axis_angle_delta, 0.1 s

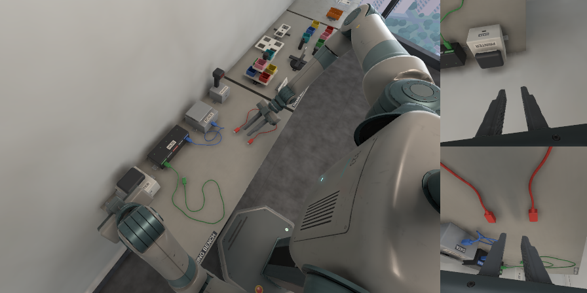R 426 -357 70, 35 60 -72, -87 50 -1, 30. L 588 251 311, 70 0 -71, -1 100 0, 30. Base. Camera 265 214 935, 23 -42 -88, -83 -55 4

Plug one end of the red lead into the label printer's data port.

right position: -1.4 -0.5 -0.3; rotation: 0.00 -0.04 1.00 6.0
left position: 0.0 0.0 0.0
base: 0.0 0.0 0.0
